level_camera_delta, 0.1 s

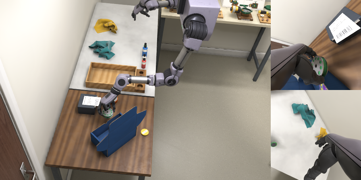R 128 1301 2000, 39 86 34, -92 36 16, 96, tips 15 -12 123, 26 105 124, 5 106 125, -16 106 122, -40 102 103. L -88 1440 1136, 12 92 -38, 95 0 31, 65, tips 15 -8 125, 24 -88 126, 5 -88 125, -12 -42 56, -28 -39 51. Base. Camera 1562, 4 73 68, 100 -6 0

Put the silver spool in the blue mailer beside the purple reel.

R500500500 L509488443500500500485t502477498i499511500m500511499r500501500l500500500 B500500500
